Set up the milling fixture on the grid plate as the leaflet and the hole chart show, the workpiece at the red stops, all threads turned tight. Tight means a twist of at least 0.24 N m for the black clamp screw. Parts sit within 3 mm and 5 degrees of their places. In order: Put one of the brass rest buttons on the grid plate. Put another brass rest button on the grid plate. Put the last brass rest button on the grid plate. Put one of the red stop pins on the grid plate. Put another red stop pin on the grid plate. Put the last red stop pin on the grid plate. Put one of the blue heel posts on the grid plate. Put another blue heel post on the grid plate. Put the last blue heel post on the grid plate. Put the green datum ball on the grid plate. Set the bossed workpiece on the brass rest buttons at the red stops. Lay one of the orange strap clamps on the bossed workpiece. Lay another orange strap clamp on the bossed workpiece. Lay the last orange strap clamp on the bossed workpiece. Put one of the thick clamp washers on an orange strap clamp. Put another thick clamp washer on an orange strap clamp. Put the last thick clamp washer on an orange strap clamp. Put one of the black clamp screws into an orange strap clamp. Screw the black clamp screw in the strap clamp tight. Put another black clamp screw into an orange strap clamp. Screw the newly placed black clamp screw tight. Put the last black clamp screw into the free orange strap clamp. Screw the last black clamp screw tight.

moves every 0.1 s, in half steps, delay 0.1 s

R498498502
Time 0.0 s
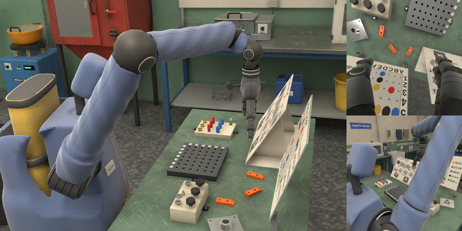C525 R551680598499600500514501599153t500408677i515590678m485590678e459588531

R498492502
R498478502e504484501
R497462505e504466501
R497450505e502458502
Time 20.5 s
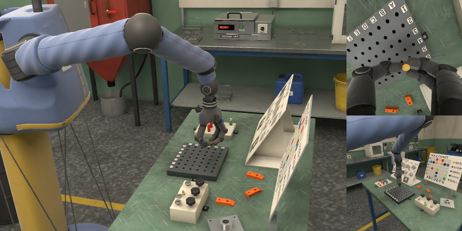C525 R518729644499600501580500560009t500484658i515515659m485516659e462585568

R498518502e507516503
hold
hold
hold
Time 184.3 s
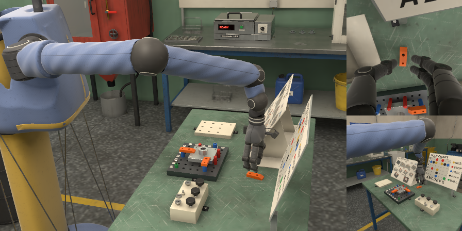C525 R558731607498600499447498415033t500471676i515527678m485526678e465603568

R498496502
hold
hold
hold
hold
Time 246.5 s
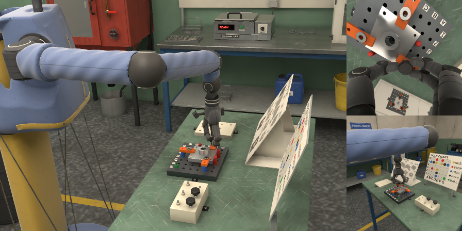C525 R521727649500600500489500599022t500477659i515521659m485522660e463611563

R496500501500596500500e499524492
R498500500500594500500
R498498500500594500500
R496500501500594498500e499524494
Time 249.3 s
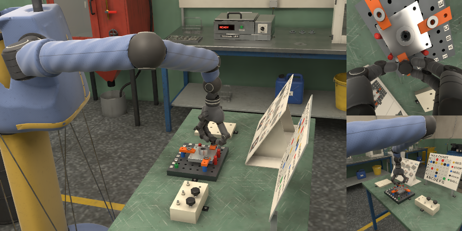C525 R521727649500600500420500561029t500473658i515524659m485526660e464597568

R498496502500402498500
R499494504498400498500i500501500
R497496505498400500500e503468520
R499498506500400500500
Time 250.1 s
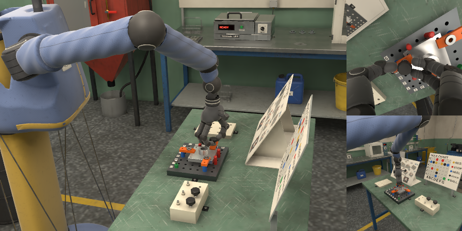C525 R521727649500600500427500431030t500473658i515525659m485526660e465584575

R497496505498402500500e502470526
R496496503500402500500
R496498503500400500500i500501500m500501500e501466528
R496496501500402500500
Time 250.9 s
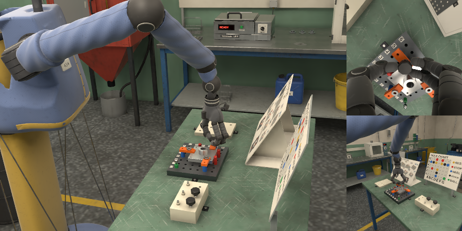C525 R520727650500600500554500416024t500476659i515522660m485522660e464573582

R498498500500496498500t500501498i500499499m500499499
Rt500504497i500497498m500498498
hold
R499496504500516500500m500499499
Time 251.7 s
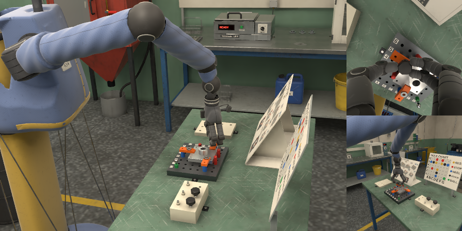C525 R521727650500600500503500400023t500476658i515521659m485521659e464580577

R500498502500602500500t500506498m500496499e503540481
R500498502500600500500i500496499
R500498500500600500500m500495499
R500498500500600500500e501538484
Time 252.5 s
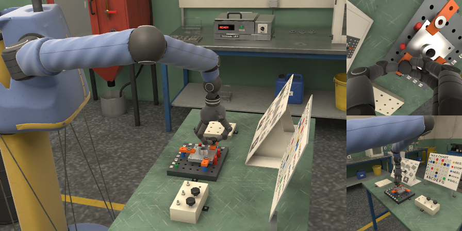C525 R521727649500600500402500482022t500477658i515521660m485521660e464594569

R498500500500596498500
R498498500500596500500e500536490
R498500500500596500500
R498500500500596500500e498532488
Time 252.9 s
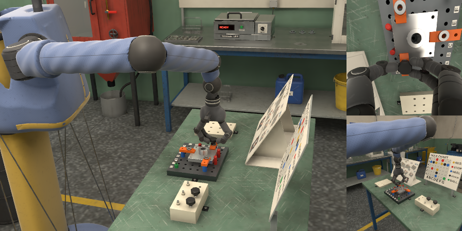C525 R521727649500600499415500553022t500477658i515521660m485521660e464600567

R496498501500596500500
R496498501500596500500e499528492
R496500501500598498500
R496500501500596498500
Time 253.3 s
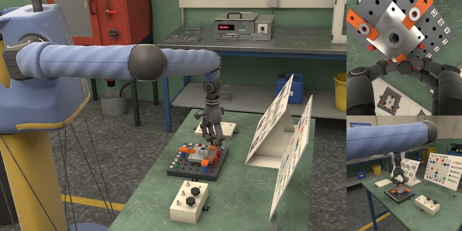C525 R521727649500600500473500596022t500477658i515521660m485521660e463606564

R496498501500596500500e499526494
R496500501500596500500
R496500503500596500500
R496498503500596500500e500526498
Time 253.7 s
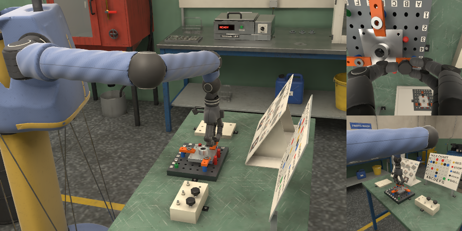C525 R521727649500600500544500590022t500477658i515521660m485521660e463612563

R496500503500596500500
R496500503500596500500
R496498503500596500500e499524496
R496500503500596500500
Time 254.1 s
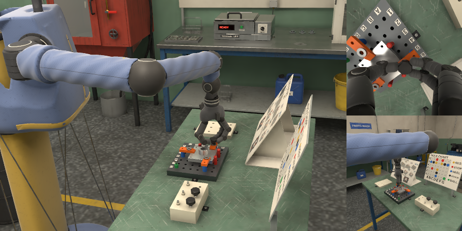C525 R520727649500600500593500538022t500477658i515521660m485521660e463617562

R498500502500594500500t500504499m500495498
R498498502500562500500t500502499i500498499m500498499e502504500
Rt500499500i500501500m500501500e502486502
R498498500500492500500t500498500i500502500m500502500e504472501
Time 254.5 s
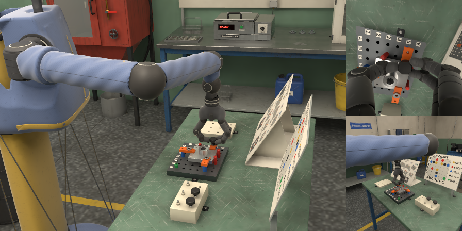C525 R520727650500600500599500484023t500476658i515521660m485521660e463620562

R498498500500472500500t500497500i500503500m500504500e500486500
R496498501500444500500t500497500i500503500
R496498503500420500500
R500492502500406500500i500501500
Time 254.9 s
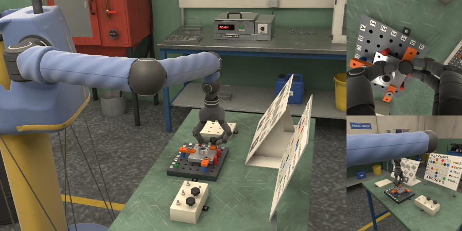C525 R520728649500600499599500513030t500473658i515525660m485524660e463617562

R498496502500404500500m500502500e503478508
R498498502500406500500
R500496502500406500500t500501500
R498500500498406500500e504482510
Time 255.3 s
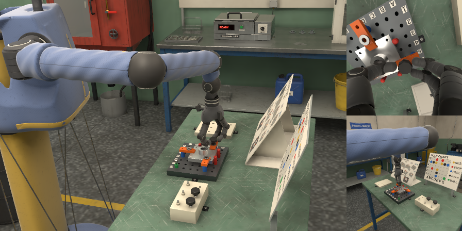C525 R520727649500600500566500575032t500472658i515526660m485526660e463611563

R500496502500406500500
R500496502500406500500
R500496502500406500500e501474506
R500496502500406500500
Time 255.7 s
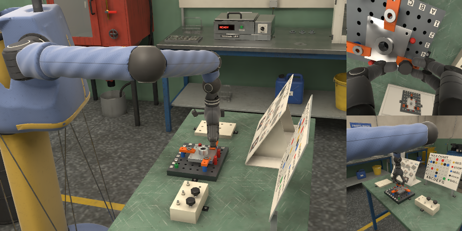C525 R521727649500600500499500600031t500473658i515526660m485526660e463607564

R500496502498406500500
R501496504498406500500e504476514
R499498504500402500500
R499496504500402500500
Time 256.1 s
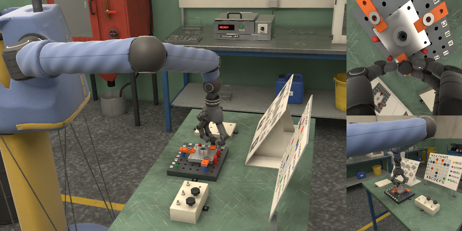C525 R521727649500600500426500568031t500473658i515526660m485526660e464599567

R498496502500402500500e502472514
R499498504500400500500
R499496504500400500500
R499496504498402500500e503470518
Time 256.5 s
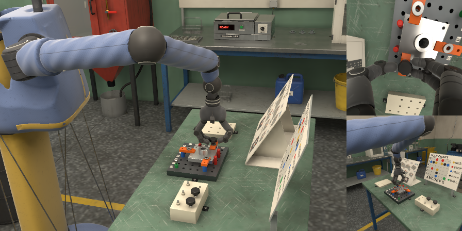C525 R521727649500600500400500508031t500473658i515526660m485526660e464594569

R499496504500402500500
R497496505500402500500
R496498503500402500500e501468518
R497498505500402500500
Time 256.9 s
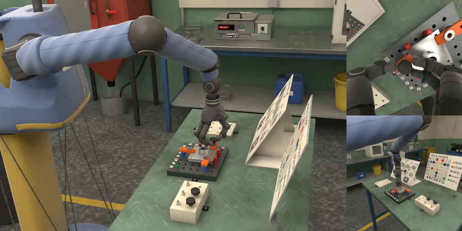C525 R521727650500600500427500431031t500473658i515526660m485526660e465585574

R499496504500402500500
R498496502500400500500
R496496503500400500500e503470528
R496496503500402500500
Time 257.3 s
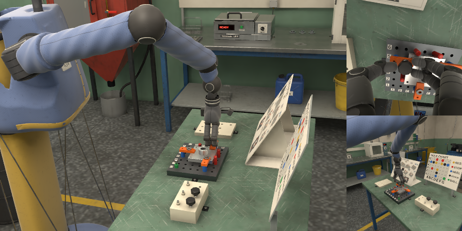C525 R521727650500600500485500401031t500473658i515526660m485526660e465580578

R496496503500404500500t500501500i500498500m500498500
R496496503500418500500t500505500i500495500m500495500e502492510
R496498501500440500500m500495500e502520488
R498498500500466500500i500501500m500495500e501528480
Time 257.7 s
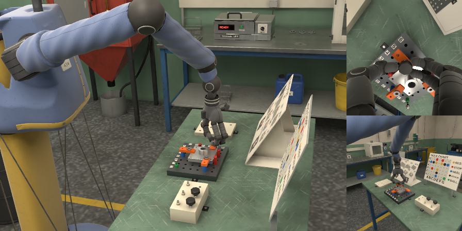C525 R520727650500600500549500413026t500476658i515524660m485524661e465573583

Rt500499499i500499499m500499499
Rt500501498i500497498m500498498
Rt500504497i500495498m500497498
Rt500503499i500498499m500498499
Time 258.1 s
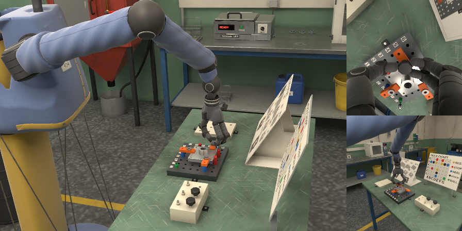C525 R520727650500600500557500418024t500476658i515522659m485522660e465576580

R498496502500530498500t500503499i500497500m500497499
R500496502500572498500t500503499
R500498502500596500500t500504499m500496499
R500498502502600500500i500497499
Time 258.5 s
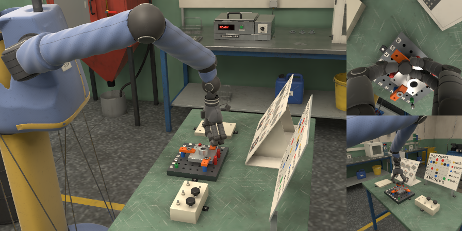C525 R521727650500600500516500401023t500476658i515522660m485522660e465581576

R500498502500600500500t500505498i500496498m500495498
R500498500500600500500e501536482
R500498500500598500500t500506497i500495498
R498498500500596498500t500506498i500496499
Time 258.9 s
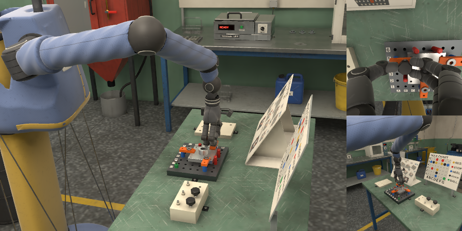C525 R521727650500600500452500412022t500477658i515521659m485521660e464587573

R498498500500598498500e499536482
R498498500500598500500
R498498500500596500500
R498498500502596500500e500532490
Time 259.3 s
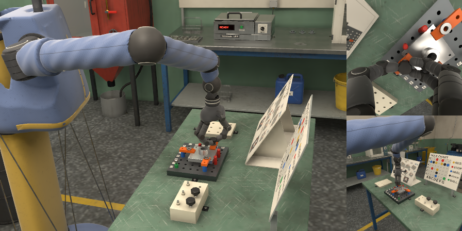C525 R521727650500600499405500467022t500477658i515521660m485521660e464594569

R498498500502598500500
R498500498500598500500
R498500500500596500500
R498498500500596500500e498528490
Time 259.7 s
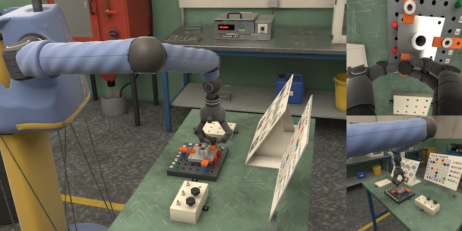C525 R521727649500600500408500540022t500477658i515521660m485522660e464601566

R496500501500596498500
R496500501500596498500
R496498501502598500500e499530494
R498500500502596500500
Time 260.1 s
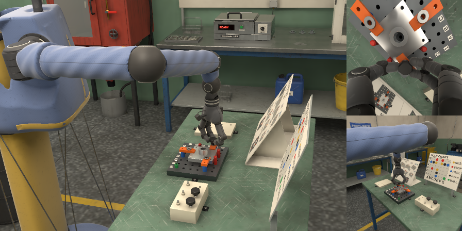C525 R521727649501600499458501591022t500477658i515521660m485522660e463607564

R498500500500596500500
R496498501500596500500e499528496
R498498502500598500500
R498500502500598500500
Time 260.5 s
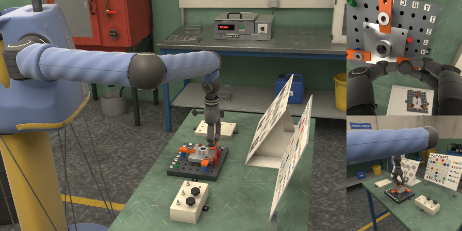C525 R521727649500600499530500595022t500478658i515522660m485522660e463613562

R498500502500598498500e499524494
R498500502500596498500
R498500502502596500500
R498500500502596500500e497524494
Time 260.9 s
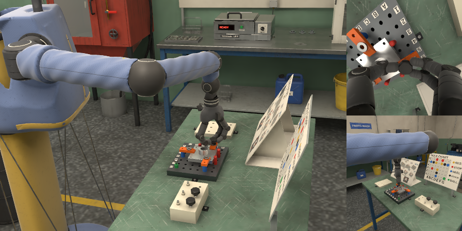C525 R520727649501600499586500550022t500478658i515521660m485522660e463618562

R500500500500598500500
R500500502500590500500t500504498m500496499
R498500500500554500500t500501500i500499500m500499500e500504500
R498500500500516500500t500499500i500501500m500501500e502482502
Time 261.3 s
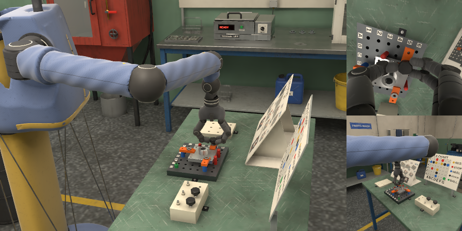C525 R520727650500600499599500485022t500477658i515521660m485521660e462622561

R498498500500488500500t500498500i500503500m500503500e502472500
R498498500500466500500t500497500i500504500m500504500
R498496500500438500500
R498498500500416500500m500502500
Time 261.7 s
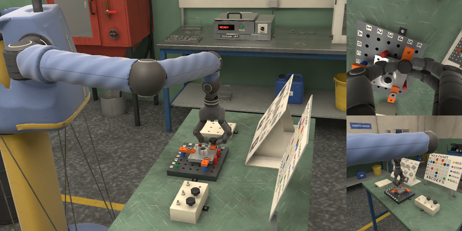C525 R520728649500600499600500500029t500474658i515525660m485524660e463618562

R498496502500408500500
R498496502498406500500
R500496502498406500500
R500496502498406500500e503480506
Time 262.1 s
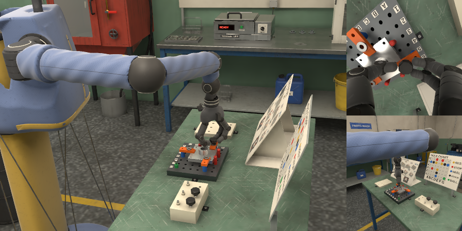C525 R520728649501600499577500564031t500473658i515526660m485526660e463615562

R500498502500404500500
R500498502500406500500
R500498500498406500500e501476506
R500494502498404500500
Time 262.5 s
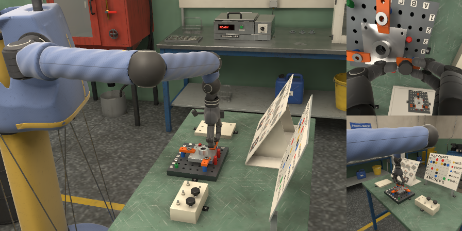C525 R521728649501600500515500599031t500473658i515526660m485526660e463611563

R499496504498406500500
R501496504500406500500e501476506
R498498502500404502500
R500496502498402500500
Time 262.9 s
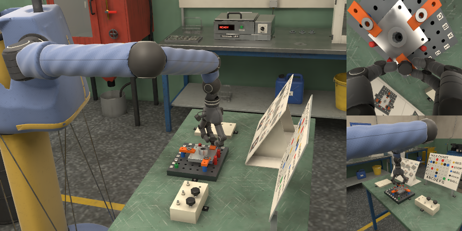C525 R521728649501600500445501584031t500473658i515526660m485526660e464604565

R499498504498402500500e504476514
R499496504500402500500
R499496504500402500500e502472512
R498498502498402500500
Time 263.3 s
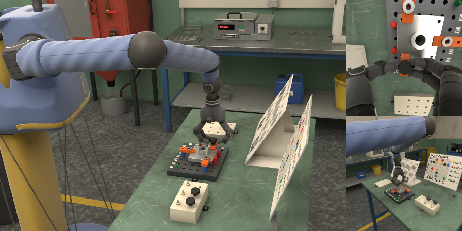C525 R521728649500600500403500524031t500473658i515526660m485526660e464598567

R499496504498402500500
R497496505500402500500e503474518
R499496504500402500500
R498496502500402500500
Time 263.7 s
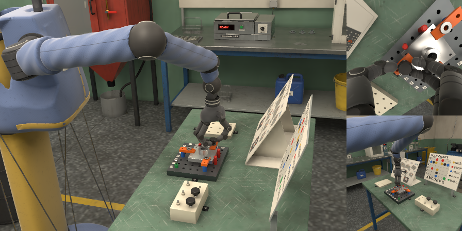C525 R521728650500600499413500451031t500473658i515526660m485526660e465591571

R496498503500402500500e501470518
R497496505500400500500
R497496505498400500500
R496496503498402500500
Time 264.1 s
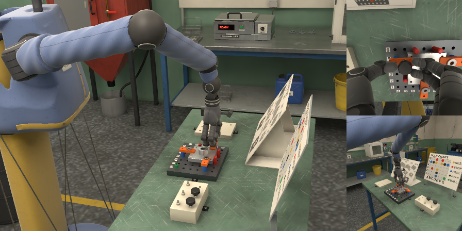C525 R521728650500600500469500405031t500473658i515526660m485526660e465583576

R498496502500402500500e502470526
R498496502500404500500t500504500i500497500m500497500
R496498501500422500500t500506500i500495500m500495500e500498502
R496498501500444500500t500501500i500495500m500495500e501530480
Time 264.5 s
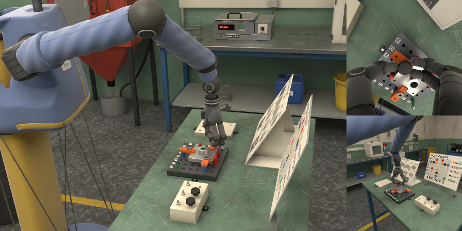C525 R521727650500600499540499408028t500475659i515525660m485524660e465576581

R498498500500470500500t500499500i500499500m500501500
Rt500501499i500499499m500500499e503518493
Rt500505498i500498499m500498499
Rt500506497i500496498m500495498
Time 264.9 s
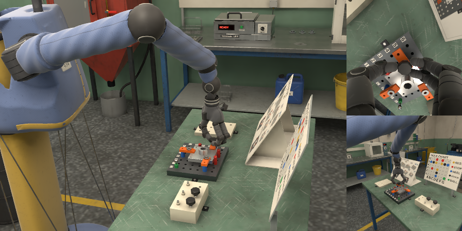C525 R521728650500600500557500418025t500475659i515522660m485523660e465579578

R498498500500504500500
R498498500500538500500t500506497i500496498m500495498
R498496502500580500500t500506498i500496499
R500496502500596498500
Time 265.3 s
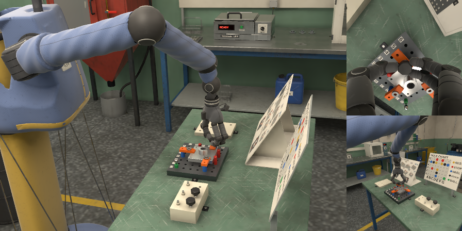C525 R521728650500600500539499408022t500477658i515521659m485521659e465581577

R500498500500600498500e501536480
R500498500502598500500
R500498500502598500500
R498498500500598500500
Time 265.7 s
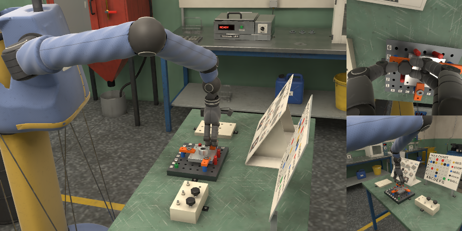C525 R521728650500600500466500406022t500477658i515521659m485521659e465588572

R498498500500598500500e500534486
R498498500500596500500
R498498500500596498500
R498498498502596498500e497532484
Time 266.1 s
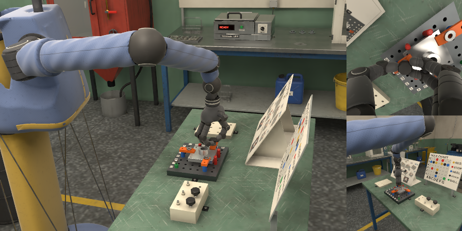C525 R521728650501600499408500461022t500477659i515521659m485521659e464597568

R498498498502598500500
R498498498500598500500
R498498498500598500500
R498498498502596500500e498532490
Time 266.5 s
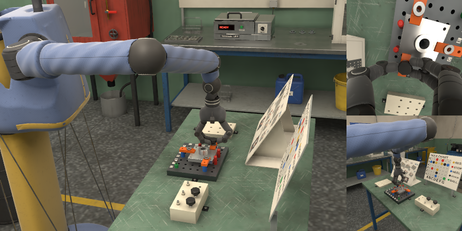C525 R521728649501600499403501525022t500477659i515520659m485521659e464602566

R496498499502598500500
R496498499500596500500e499526494
R496498499500596500500
R496498501500598498500
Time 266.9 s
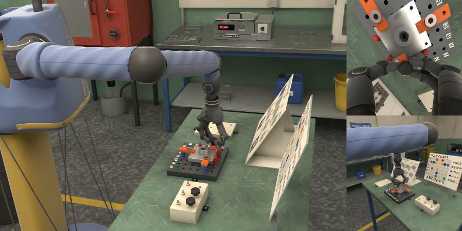C525 R521728649500600499445501583022t500477659i515521660m485522659e463608564

R496498499502598498500e497526492
R496498501502598500500
R496498501500596500500
R498500500500596500500
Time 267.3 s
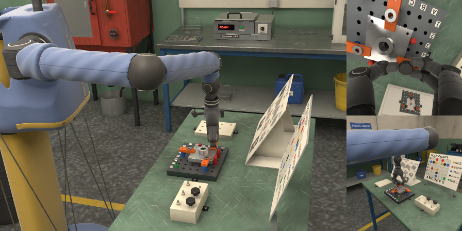C525 R520728649501600500516500599022t500478658i515521660m485523660e463613562

R498500500502598500500
R498498500502598500500
R498498500500594500500e498514498
R498500500500588500500
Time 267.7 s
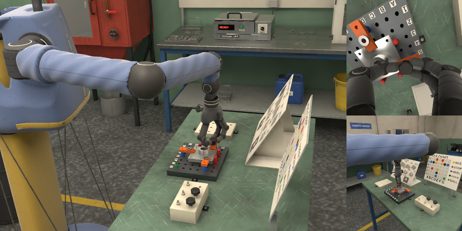C525 R520728649500600500578500563022t500478658i515522660m485523660e462620561

R498498500500586498500
R500498500500588500500e503486504
R500500500500586500500
R498498500500566500500t500502499i500497499m500498499
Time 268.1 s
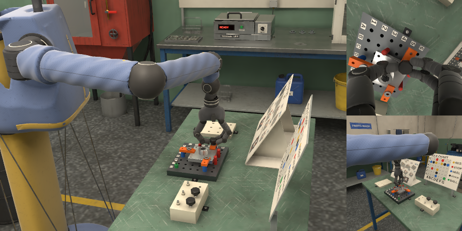C525 R520728650500600499600500502022t500477658i515521660m485521659e463620561

R498498498502530500500t500501500i500500501m500501500
R498498498502498500500t500499500i500502500m500502500
R498498498500476500500t500498500i500503500m500504500
R498498498500454500500t500497499i500503499m500504500e503462506
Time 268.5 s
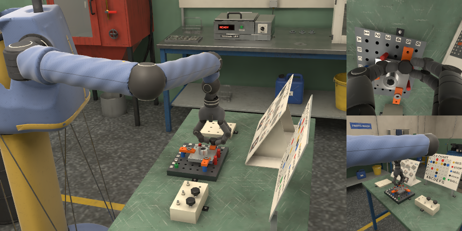C525 R520728649500600500599500484025t500476659i515524660m485523659e462620561

R498498500500426500500m500502500
R499494504500410498500t500499500
R496500503498404500500e501484506
R500494502498404500500
